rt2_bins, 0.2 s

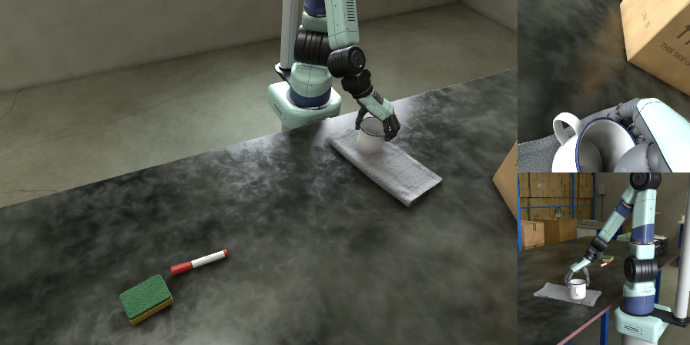R 324 48 72, 0 0 -100, 67 74 0, 78, tips 15 1 124, 22 95 125, 4 94 125, -13 89 122, -28 91 109. Camera 1011 -604 803, -64 27 -72, 38 92 0

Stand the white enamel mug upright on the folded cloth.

0 128 128 128 128 128 128 27 128 123 128 128 134 127 128 134 128 128 134 128 128 134 125
